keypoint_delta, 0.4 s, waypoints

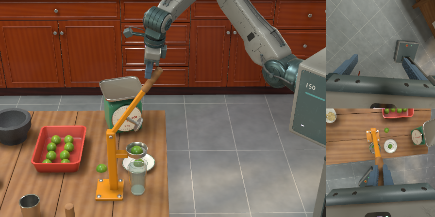R -46 858 1562, -16 98 13, -1 -13 99, 10. L 779 704 761, 0 100 0, -72 0 69, 110. Camera 1380, 0 54 84, 100 0 0

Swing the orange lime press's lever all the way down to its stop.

R580585493518501515517500506 L501501499499499500499499500
